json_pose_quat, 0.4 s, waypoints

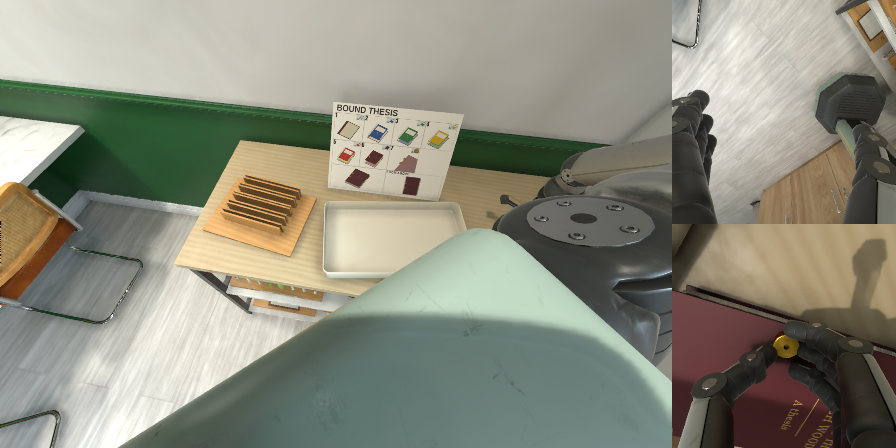R 159 -721 829, 0 0 -100, 30 -95 0, 17, tips 0 -15 145, 23 9 145, 0 20 147, -23 10 144. L 388 578 1133, 0 0 -100, 0 -100 0, 126, tips 0 76 145, 23 -74 147, 0 -74 147, -23 -74 147. Base. Head -32 58. Camera 111 -37 1551, 45 -27 -85, -52 -85 0
{"right": {"position": [0.159, -0.721, 0.829], "rotation": [0.002, -0.988, -0.151, -0.001], "gripper": 0.017, "thumb": [0.000, -0.015, 0.145], "index": [0.023, 0.009, 0.145], "middle": [0.000, 0.020, 0.147], "ring": [-0.023, 0.010, 0.144]}, "left": {"position": [0.388, 0.578, 1.133], "rotation": [0.000, -1.000, 0.000, 0.001], "gripper": 0.126, "thumb": [0.000, 0.076, 0.145], "index": [0.023, -0.074, 0.147], "middle": [0.000, -0.074, 0.147], "ring": [-0.023, -0.074, 0.147]}, "base": [0.000, 0.000, 0.000], "head": [-0.551, 1.017]}

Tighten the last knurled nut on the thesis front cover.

{"right": {"position": [0.160, -0.724, 0.833], "rotation": [0.001, -0.982, -0.190, -0.002], "gripper": 0.019, "thumb": [0.000, -0.016, 0.145], "index": [0.023, 0.010, 0.145], "middle": [0.000, 0.021, 0.147], "ring": [-0.023, 0.012, 0.144]}, "left": {"position": [0.388, 0.578, 1.132]}, "head": [-0.549, 1.017]}
